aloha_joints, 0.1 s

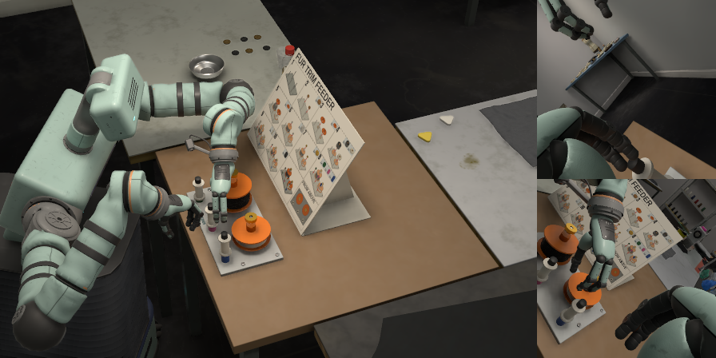R joints 91 98 -15 123 148 -99 47, 453 -222 232, 2 3 -100, 70 71 4, 32, tips 13 17 105, 18 61 105, 3 61 105. L joints 103 45 -45 114 108 -80 39, 493 -62 124, 0 -20 -98, -25 95 -19, 31, tips 13 -17 105, 18 -61 106, 3 -61 105. Torso joints 44. Base. Camera 821 -1313 1428, -12 72 -68, 99 17 0
[1.796, 0.790, -0.781, 1.989, 1.892, -1.397, 0.679, 0.39, 0.013, -0.017, 0.105, 0.018, -0.061, 0.106, 0.003, -0.061, 0.105, 1.590, 1.718, -0.259, 2.138, 2.592, -1.735, 0.824, 0.39, 0.013, 0.017, 0.105, 0.018, 0.061, 0.105, 0.003, 0.061, 0.105, 0.044, 0.000, 0.000, 0.000]

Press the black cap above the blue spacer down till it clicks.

[1.767, 0.726, -0.763, 1.930, 1.802, -1.326, 0.649, 0.39, 0.012, -0.018, 0.105, 0.018, -0.061, 0.106, 0.003, -0.061, 0.105, 1.590, 1.724, -0.258, 2.138, 2.600, -1.737, 0.823, 0.40, 0.013, 0.016, 0.105, 0.018, 0.062, 0.105, 0.003, 0.061, 0.105, 0.044, 0.000, 0.000, 0.000]
